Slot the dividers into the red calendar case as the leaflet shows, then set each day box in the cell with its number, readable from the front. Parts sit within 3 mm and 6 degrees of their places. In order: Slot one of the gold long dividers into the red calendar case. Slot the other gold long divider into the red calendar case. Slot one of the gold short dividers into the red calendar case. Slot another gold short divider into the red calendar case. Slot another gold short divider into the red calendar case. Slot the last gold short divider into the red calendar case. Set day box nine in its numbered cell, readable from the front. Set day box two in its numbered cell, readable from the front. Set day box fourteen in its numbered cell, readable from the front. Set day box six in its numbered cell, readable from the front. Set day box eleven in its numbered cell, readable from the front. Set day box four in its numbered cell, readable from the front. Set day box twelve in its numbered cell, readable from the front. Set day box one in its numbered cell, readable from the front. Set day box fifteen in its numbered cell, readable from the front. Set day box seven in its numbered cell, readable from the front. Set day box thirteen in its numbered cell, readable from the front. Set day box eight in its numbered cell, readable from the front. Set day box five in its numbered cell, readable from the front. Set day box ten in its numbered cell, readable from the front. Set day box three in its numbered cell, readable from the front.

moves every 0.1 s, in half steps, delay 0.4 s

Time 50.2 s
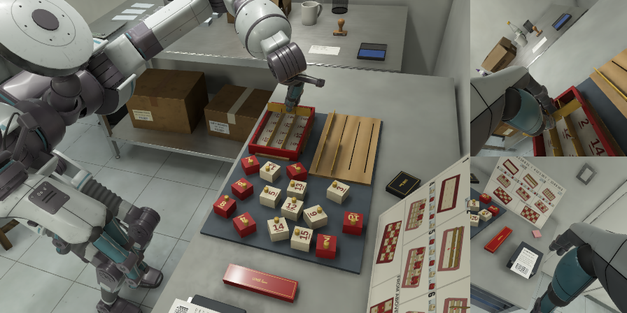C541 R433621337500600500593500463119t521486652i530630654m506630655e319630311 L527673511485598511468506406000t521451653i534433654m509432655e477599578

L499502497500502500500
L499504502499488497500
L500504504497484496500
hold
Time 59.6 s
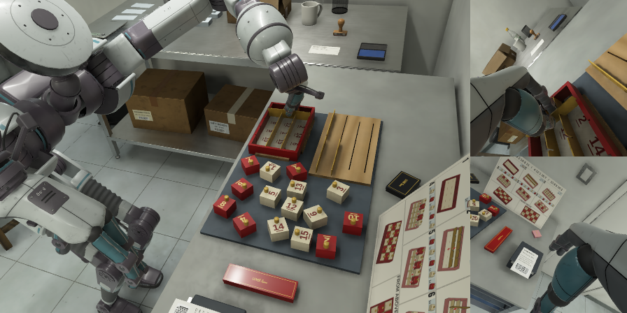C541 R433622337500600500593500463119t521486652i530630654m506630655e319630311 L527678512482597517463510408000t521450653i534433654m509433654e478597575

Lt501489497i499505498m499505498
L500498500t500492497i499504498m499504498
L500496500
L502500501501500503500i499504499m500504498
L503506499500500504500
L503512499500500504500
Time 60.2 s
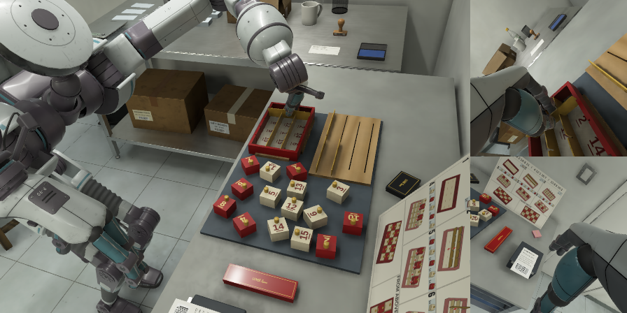C541 R433621337500600500593500463119t521486652i530630654m506630655e319630311 L527678512482597517463510408000t521451653i534433654m509433655e478597575

L503514499t501490497m500505498
L503516499t501488496i499505498
L502500501t501487496m499506497
L503498499
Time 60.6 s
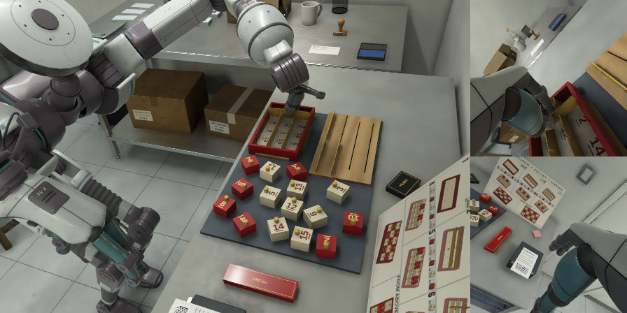C541 R432621337500600500593500463119t521486652i530630654m506630655e319630311 L527678512480596518463509408000t521451653i533433654m509433655e478597574

hold
hold
hold
hold
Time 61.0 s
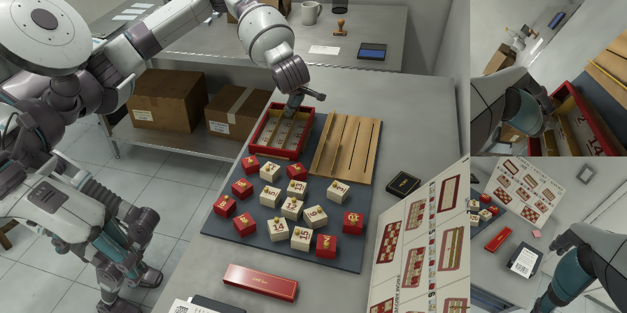C541 R432621337500600500593500463119t521486652i530630654m506630655e319630311 L527679512479596518463509408000t521451653i533433654m509433655e478598574

hold
L503498499
L503496499
L503500499501500503500
L504506497502500505500
L504510497505500504500
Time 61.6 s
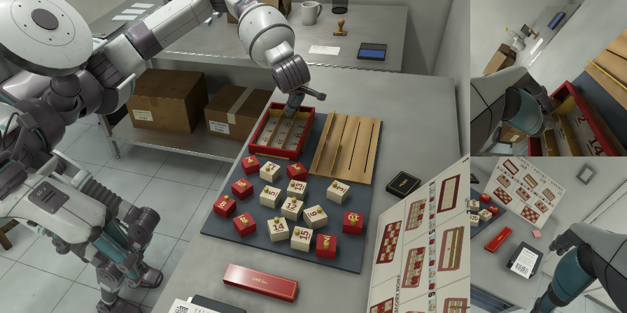C541 R432621337500600500593500463119t521486652i530630654m506630655e319630311 L527679512479596518463509408000t521451653i533433654m509433655e478598574

L504512497
L502500501500500500500
hold
hold
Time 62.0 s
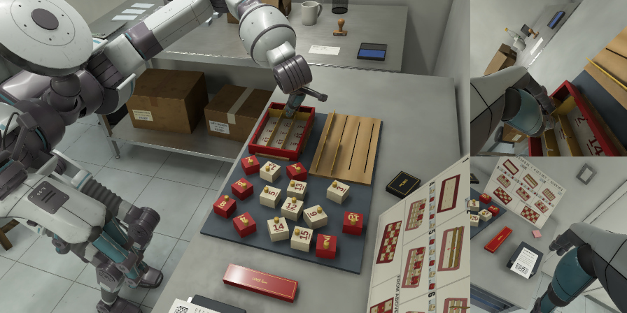C541 R432621337500600500593500463119t521486652i530630654m506630655e319630311 L527679512477595519463509408000t521451653i533433654m509433655e479598573

hold
hold
hold
L503500499501502503500
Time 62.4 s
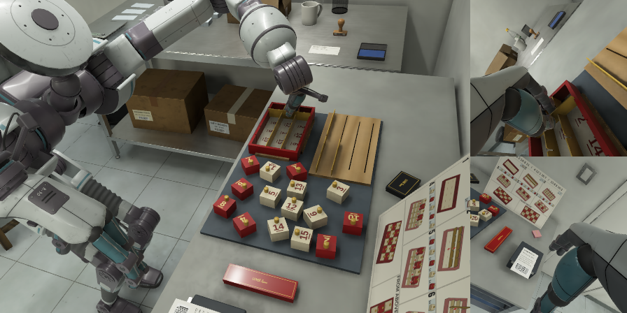C541 R433621337500600500593500463119t521486652i530630654m506630655e319630311 L527679512477595519463509408000t521451653i533433654m509433655e479598573

L501498498
L503498499
L503502499502500501500
L503508499503500504500
L504512497
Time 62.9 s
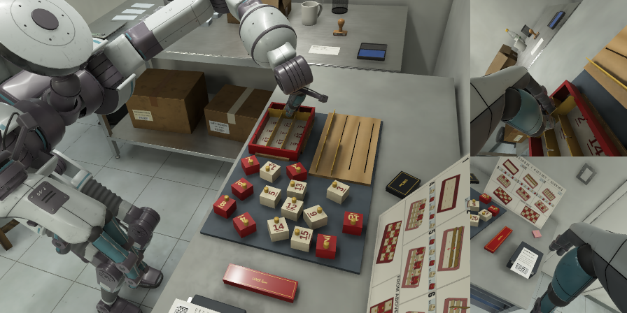C541 R432621337500600500593500463119t521486652i530630654m506630655e319630311 L527679512476595519462509408000t521451653i533433654m509433655e479598573

L505514498
L503500499
hold
hold
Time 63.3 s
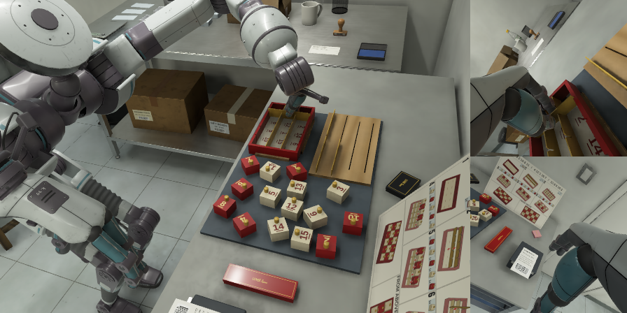C541 R432621337500600500593500463119t521486652i530630654m506630655e319630311 L527679512475595521462510408000t521451653i533433654m509433655e480598572

hold
hold
hold
L504502500t500493498i500503499m500504498
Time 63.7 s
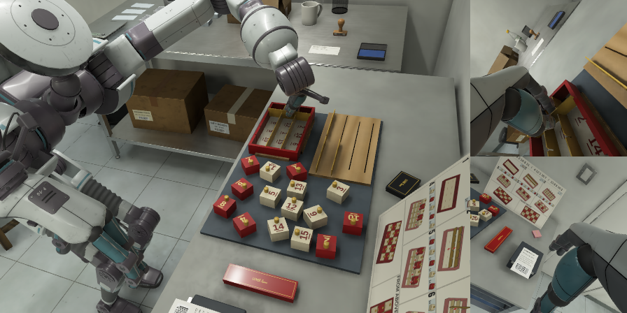C541 R433621337500600500593500463119t521486652i530630654m506630655e319630311 L527679512475594521462510408000t521450653i533433654m509433655e480598572

Lt500499500i500501500m500501500
Lt500501500i500499500m500499500
hold
Li500498500m500499500
Lt500501500i500498500m500498500
Lt500504500i500494501m500495500
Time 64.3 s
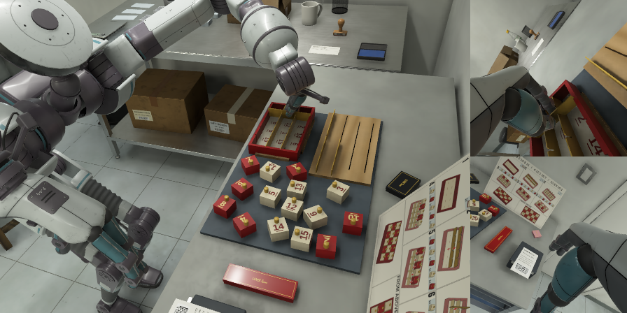C541 R432621337500600500593500463119t521486652i530630654m506630655e319630311 L528679512474594521462510408000t521452653i533433654m509432655e480598572

Lt500507500i501490501m500494500
Li502489501
Lt501503500i502490501
Li502491501
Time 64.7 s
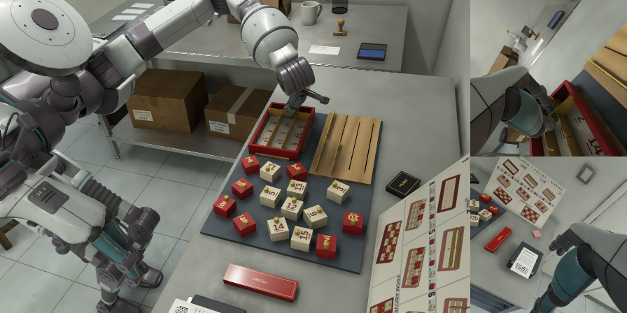C541 R432621337500600500593500463119t521486652i530630654m506630655e319630311 L528679512474594521462510408001t521453653i532432654m509430655e480598572

Li502492501
L504500502
L504492502i502493502
L507478499501502498500e495484497
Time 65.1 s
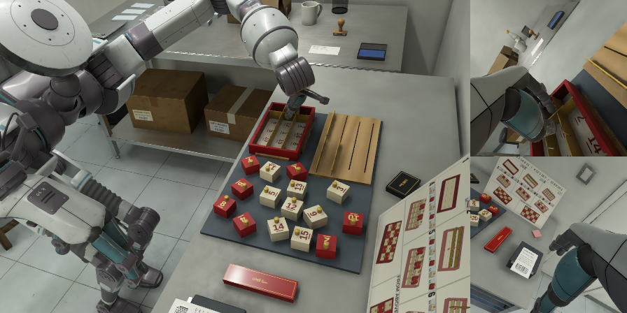C541 R432621337500600500593500463119t521486652i530630654m506630655e319630311 L527679512474594521462510408013t521459653i533426654m509425655e480598572

L507462495501506498500e489468495
L508458484498514499500i500501500e488466492
L513468469495526496500i499505500e493476492
L521484452494540495500i499506499e497486492
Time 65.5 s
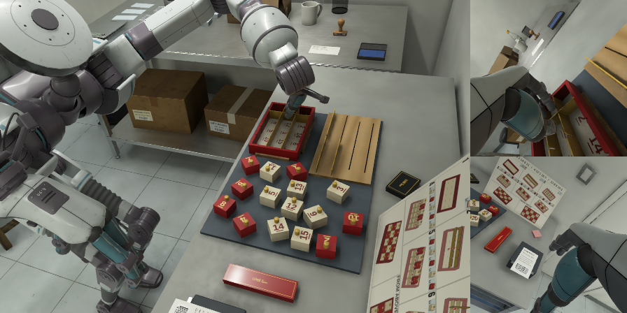C541 R432621337500600500593500463119t521486652i530630654m506630655e319630311 L528677512474594521462510408016t521459653i534421654m509425655e480598572

L529494436490554493500
L534500425488562492500e505520507
L536502422486566493500i500501500e507534517
L535502423483568494500e509550527
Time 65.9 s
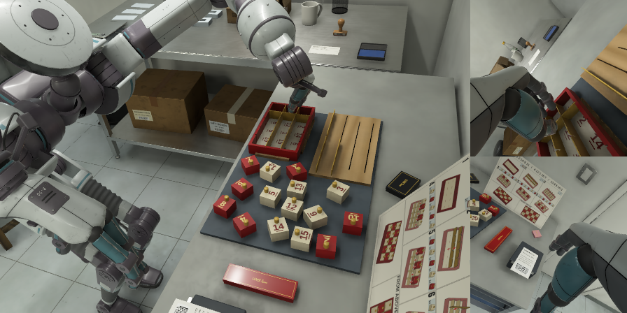C541 R432621337500600500593500463119t521486652i530630654m506630655e319630311 L530670507480595522450509414015t521459653i534421655m509425655e478592570

L536498424482568496500e509556533
L536502424481566498500e510566534
L538504425480566499500e505548527
L540510426482566500500
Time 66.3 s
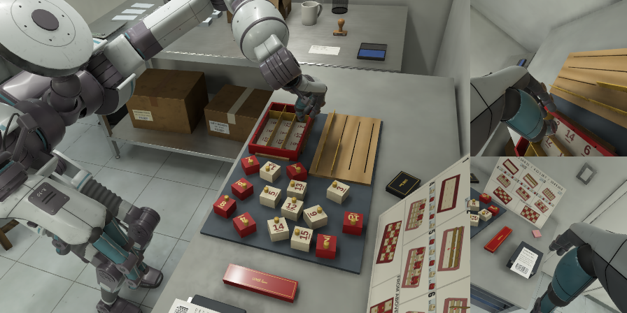C541 R433622337500600500593500463119t521486652i530630654m506630655e319630311 L538670491493597521417506444014t521459653i534424654m509425655e479595570

L538520425483566503500
L536526431482562505500
L532526442484552506500
L524518459488538503500e506524501
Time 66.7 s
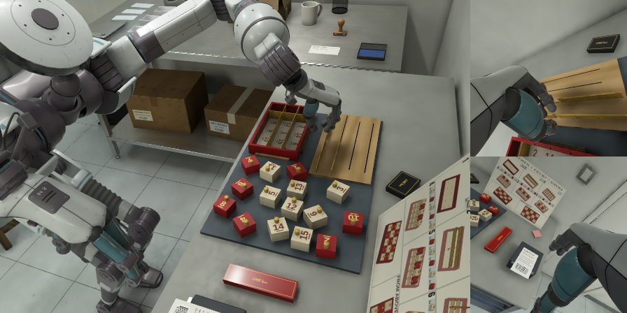C541 R433621337500600500593500463119t521486652i530630654m506630655e319630311 L546670475501599512401502488014t522459653i534425654m509425655e481605575

L514510476493522501500e504510497
L505502489496510500500
hold
hold
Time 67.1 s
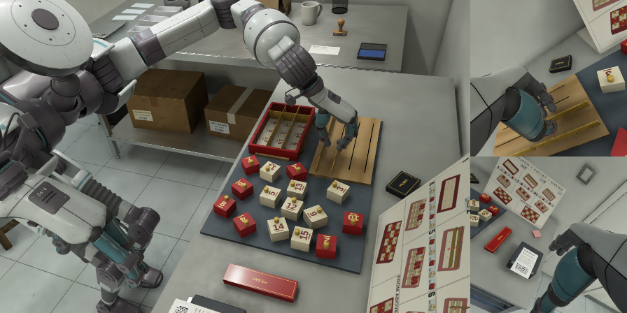C541 R433621337500600500593500463119t521486652i530630654m506630655e319630311 L553675461499600503404499529014t522459653i534425654m509425655e483613575

hold
hold
L499508502497498501500
L499516502
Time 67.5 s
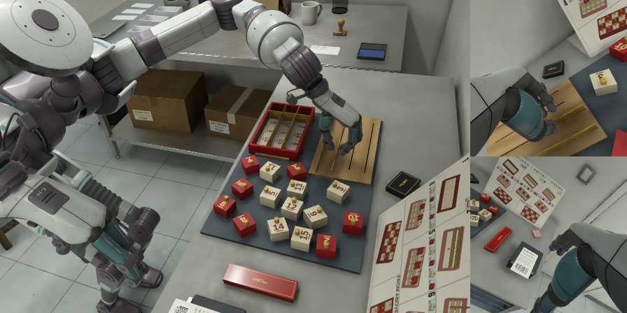C541 R433621337500600500593500463119t521486652i530630654m506630655e319630311 L554676459499600501407499536014t522459653i534425654m509425655e484614574

L499524502
L499526502
L499524502
L500518500
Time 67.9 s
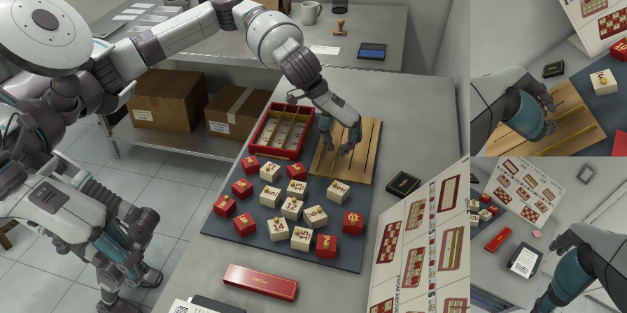C541 R432621337500600500593500463119t521486652i530630654m506630655e319630311 L554677459499600500406499535014t522459653i534425654m509425655e484614575

L500510500
hold
hold
Lt500499500i500501500m500503499
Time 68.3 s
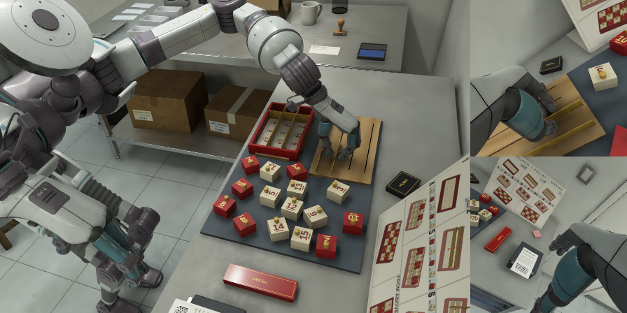C541 R433621337500600500593500463119t521486652i530630654m506630655e319630311 L554682459499600500406499535014t522459653i534425654m509425655e484617575

Lt500495500i500504500m500506499
Li500504500
Lt500495500i500505500m500505500
Lt500496500i500505500m500504500
Lt500496500i500505500m500504500
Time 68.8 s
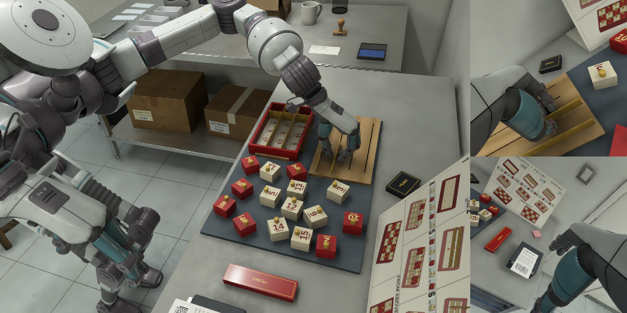C541 R433621337500600500593500463119t521486652i530630654m506630655e319630311 L554683459499600500406499535013t522459653i534425654m509426655e484617575

Lt499500500i500505500m501500500
Lt500497499i499500499m500501499
Lt500493498i499501499m500503499
Lm499503499
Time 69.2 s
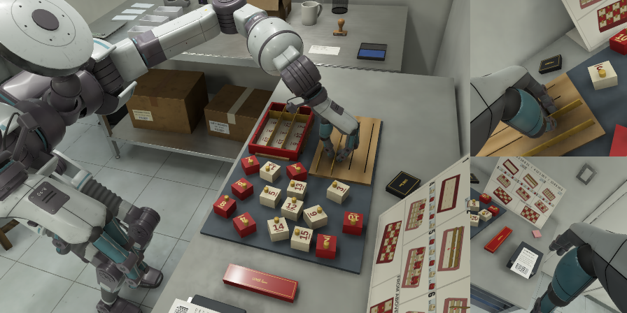C541 R433621337500600500593500463119t521486652i530630654m506630655e319630311 L554683459499600500406499535001t522453653i534431655m509432654e484617575

Lt501493498i499503499m499504498
L500498500
L500492500
L500482500e497488501
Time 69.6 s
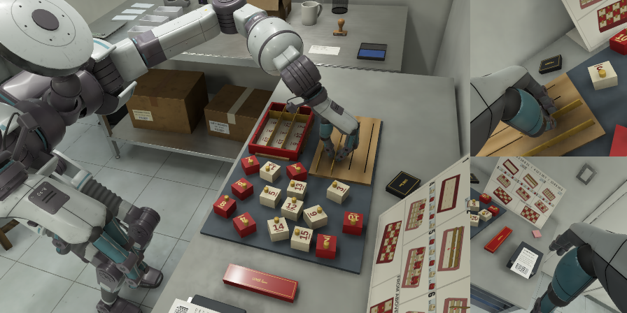C541 R433621337500600500593500463119t521486652i530630654m506630655e319630311 L554683459499600500406499535000t521452653i534432654m509433654e484617575

L500460500i500503499e496480498
L496442503500496500500e493472501
L489442513500486500500e489472508
L482452524501474498500
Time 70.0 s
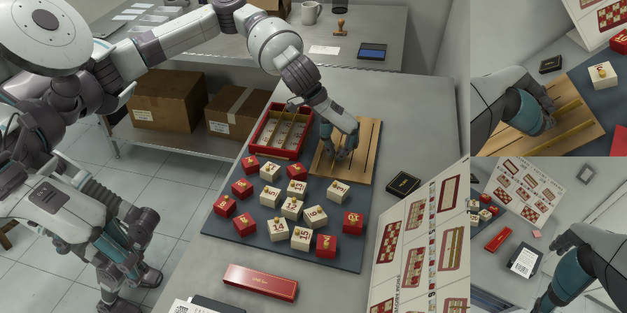C541 R433621337500600500593500463119t521486652i530630654m506630655e319630311 L554682459499600500406499535000t521451653i533433654m509433654e484617575

L469474541501458498500
L459492553501444498500
L453500562501434498500e489480510
L451500565503430499500e491478505
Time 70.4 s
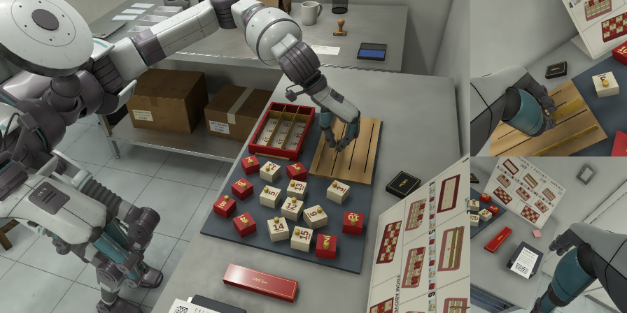C541 R433621337500600500593500463119t521486652i530630654m506630655e319629311 L553671461499600499404500528000t522451653i534433654m509433654e482611577

L450500567505430498500e495480496
L448502566506428501500e499484493
L448504566506428501500e501486489
L451502565506428501500e502490492
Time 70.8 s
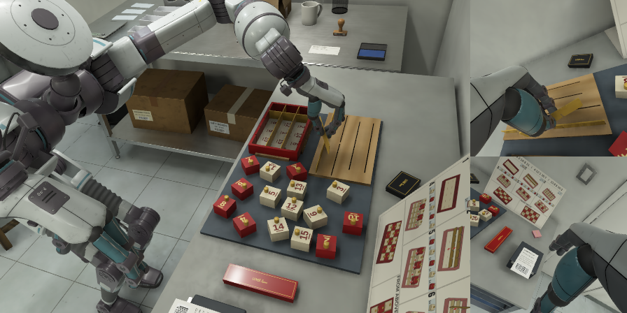C541 R433621337500600500593500463119t521486652i530630654m506630655e319630311 L546669471501600498400501494000t522451653i534433654m509433654e480609580

L451506565506430501500e503498495
L454510564505432503500e503500495
L460514556505440503500e502500496
L468512544505450503500e498486495
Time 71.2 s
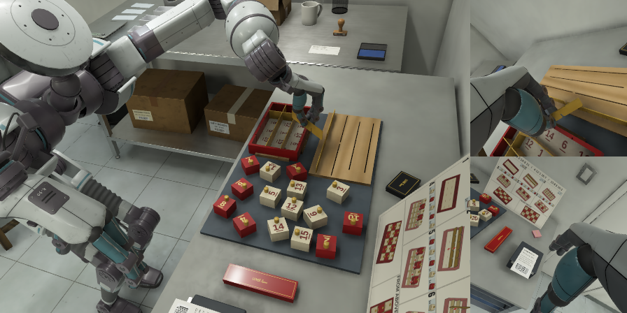C541 R433622337500600500593500463119t521486652i530630654m506630655e319630311 L534669486503600500420503440000t522451653i534433654m509433654e479606580

L477508529505468503500e497480492
L489502514503484504500e497482492
L496500505503492504500
L499502502
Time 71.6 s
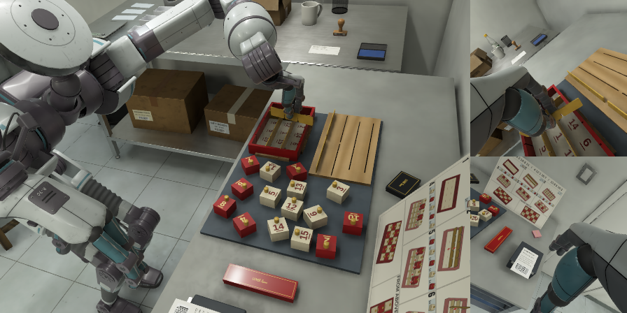C541 R433621337500600500593500463119t521486652i530630654m506630655e319630311 L525670498503600503451504413000t522451653i534433654m509433654e478606581

L500502500502500501500
hold
hold
L502504501499500502500
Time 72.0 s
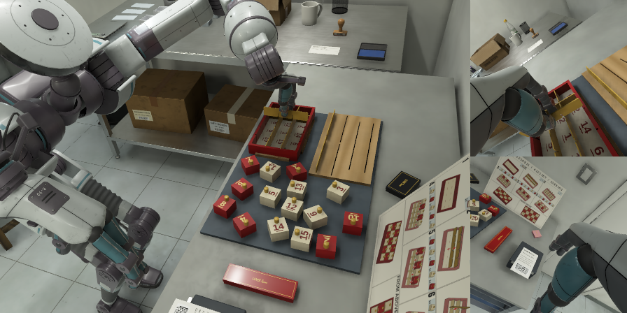C541 R432621337500600500593500463119t521486652i530630654m506630655e319630311 L522671502501600505465505406000t522451653i534433654m509433654e478603580

L504508502496500503500
L503510504496500503500
L501508503498502504500
L501506503500502504500
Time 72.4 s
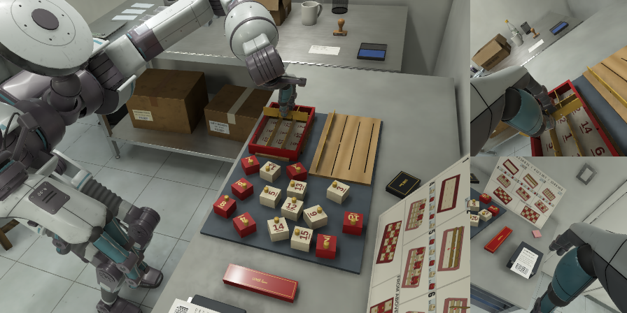C541 R433621337500600500593500463119t521486652i530630654m506630655e319630311 L522671502501600505465505406000t522451653i534433654m509433654e478603580

L502504501500502504500
L501502498501502503500
L500502496501504503500
L500502496501504503500
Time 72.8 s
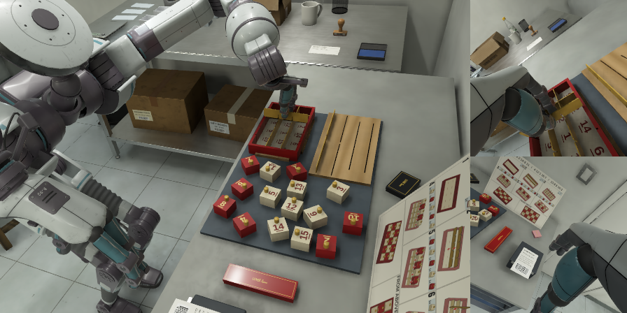C541 R433621337500600500593500463119t521486652i530630654m506630655e319630311 L522673502498600504465503406000t522451653i534433654m509433654e478604581

L499502497501506503500
L499500497500506500500
L499502497
L498502499499496497500
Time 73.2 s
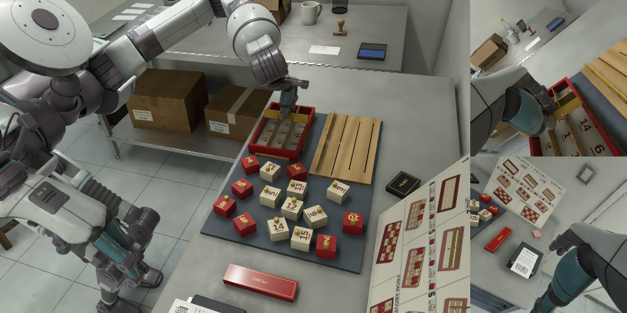C541 R433621337500600500593500463119t521486652i530630654m506630655e319630311 L522673502496600504463502407000t522451653i534433654m509433654e478604580

L500504500499490497500
L500504500499492497500
hold
hold
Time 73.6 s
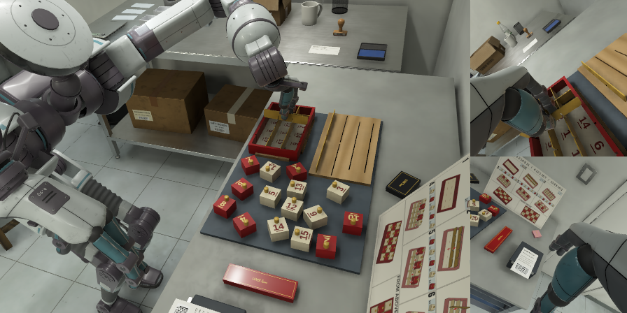C541 R433621337500600500593500463119t521486652i530630654m506630655e319630311 L522674502496600504460502408000t522451653i534432654m509433654e478604580

hold
L502500501
L502500501500502500500
hold
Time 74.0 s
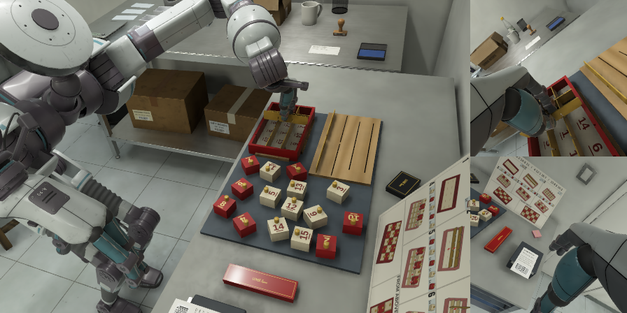C541 R433621337500600500593500463119t521486652i530630654m506630655e319630311 L522674502497600504464502407000t522451653i534432654m509433654e478605580

L500502500497502496500
L499504502498504495500
L499504502498504495500
L501502503499504497500
L501500503499504497500t500494498m500503499
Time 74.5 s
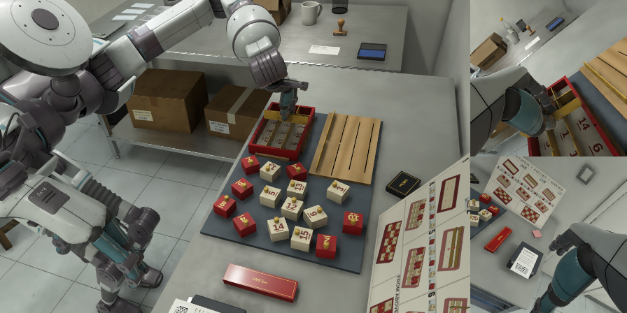C541 R433621337500600500593500463119t521486652i530630654m506630655e319630311 L522674502497600504463502407000t522451653i534433654m509433654e478605580

L501500503499506497500
L501502503499506497500
L499502502499502497500e496494505
L498502499499496497500
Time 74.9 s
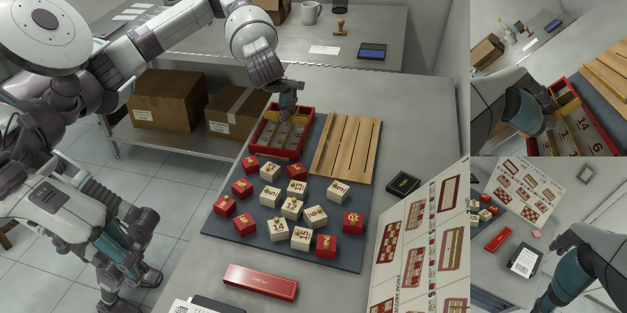C541 R433621337500600500593500463119t521486652i530630654m506630655e319630311 L522675502500600503461502408000t522451653i534432654m509434654e478605582

L497502496499494497500
hold
hold
hold
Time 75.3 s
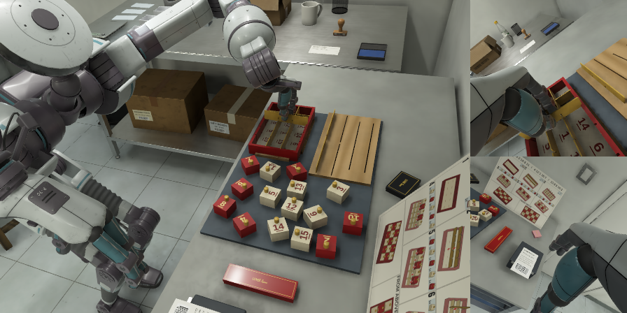C541 R433621337500600500593500463119t521486652i530630654m506630655e319630311 L522675503502600502458503409000t521452653i534432654m509434654e477605584

L500502500t500490496i499505498m500505498
L500506500t501487495i499506498m500506497
L500510500t501486495
L500512500
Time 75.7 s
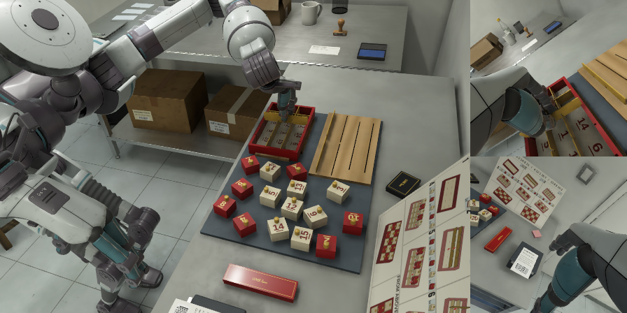C541 R433621337500600500593500463119t521486652i530630654m506630655e319630311 L522676502503600502461503408000t521452653i534432654m509434654e477605583

L501512498
L500512500t501487496
L500512500
L500514500
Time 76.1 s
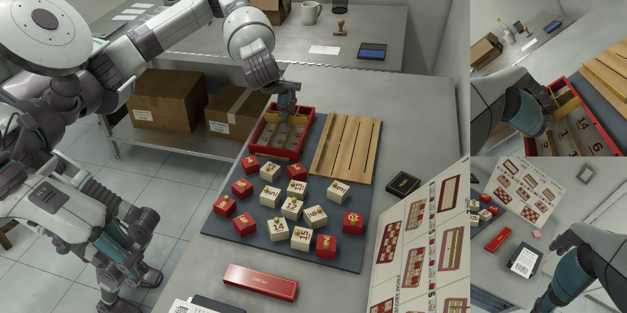C541 R432621337500600500593500463119t521486652i530630654m506630655e319630311 L522677502503600502461503408000t522451653i534433654m510434654e477606583

L500512500
L501510498
L500510500
L500510500
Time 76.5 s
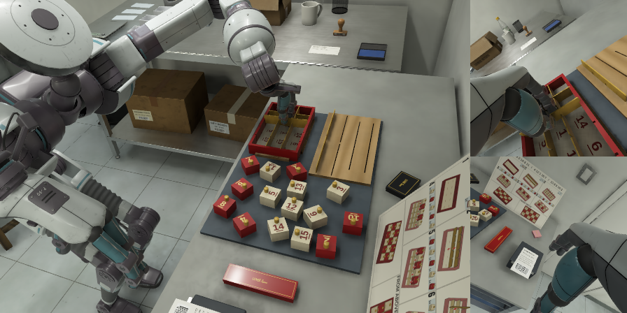C541 R432621337500600500593500463119t521486652i530630654m506630655e319630311 L522679502503600502461503408000t522451653i534433654m510434654e477607583

L500510500
hold
hold
hold
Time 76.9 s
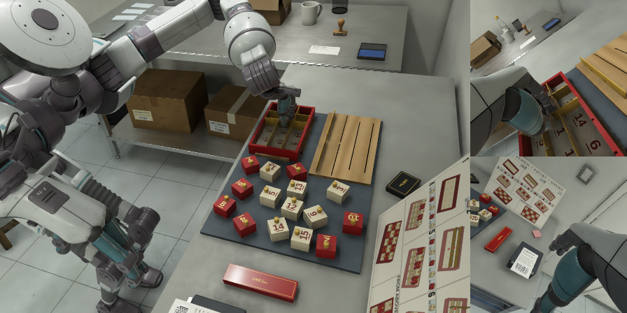C541 R432621337500600500593500463119t521486652i530630654m506630655e319630311 L522681502503600502461503408000t522451653i534433654m510434654e478608583

Lt500493498i499503499m499503499
Lt500501500i500500501m500501500
Li500499500m500499500
hold
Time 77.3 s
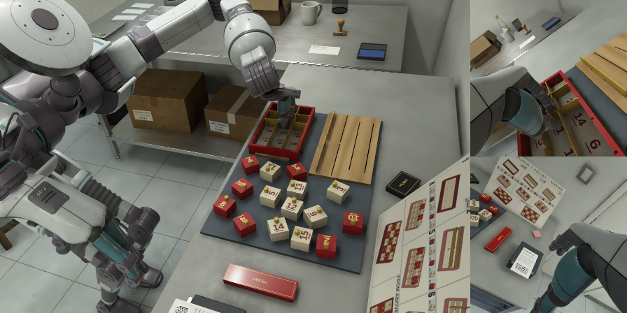C541 R432621337500600500593500463119t521486652i530630654m506630655e319630311 L522682502503600502461503408000t522451653i534433654m510434654e478608583

Lt500501500i500499500m500499500
Li500498500m500498500
Lt500505500i500494500m500494500
Lt500506500i500492500m500493500
Li500491500
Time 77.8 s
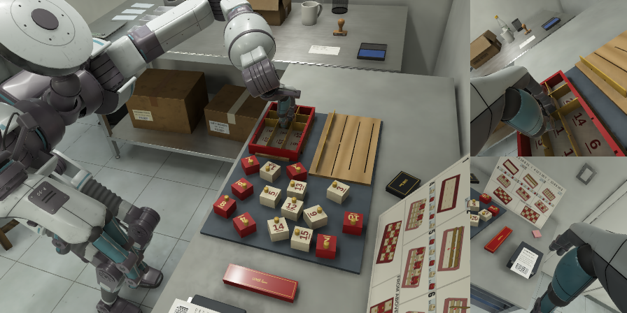C541 R432621337500600500593500463119t521486652i530630654m506630655e319630311 L522682502503600502461503408000t522453653i534432655m510433654e478608583

Li500493500
hold
hold
L502496501
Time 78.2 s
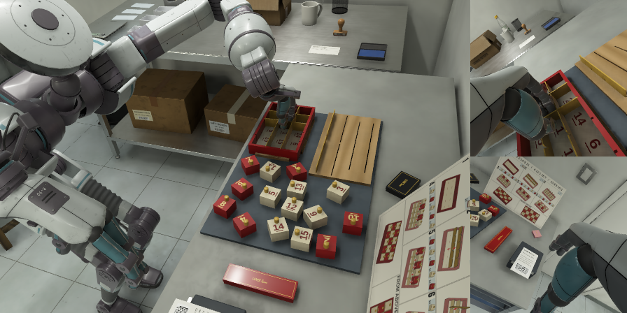C541 R432621337500600500593500463119t521486652i530630654m506630655e319630311 L522682502503600502461503408011t521458653i534426654m510426654e478608583

L502488501i500500501m499499501
L502472501e495486502
L503452499502502501500i500501500e491472500
L505444498502508501500i500502500
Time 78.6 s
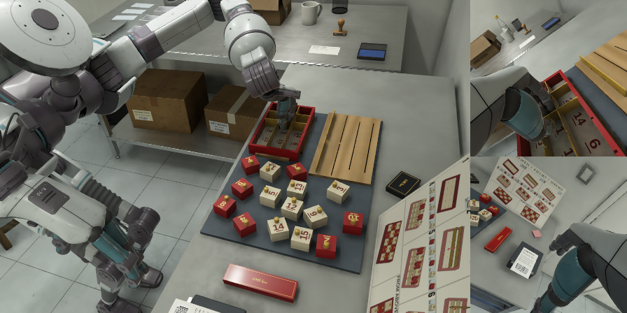C541 R433621337500600500593500463119t521486652i530630654m506630655e319630311 L522682502503600502461503408015t521459653i533422654m510425654e478608583

L514454498499518502500i500502500
L528472498499534502500i500502500
L541490498499550502500
L550498497498560499500e479508539
